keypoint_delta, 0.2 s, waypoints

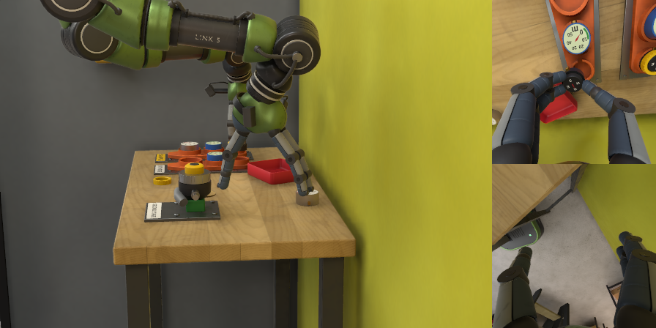R 26 343 1302, 6 100 0, 90 -6 -43, 126, tips 0 -75 146, 12 74 147, -12 74 147. L -18 401 1952, -2 100 -7, 19 7 98, 21, tips 0 19 145, 12 -20 147, -12 -19 147. Base. Camera 481, 0 23 97, 100 1 0

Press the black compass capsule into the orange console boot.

R500500500 L500502503498498487501501517t500484494i500514495m500516494 B500500500
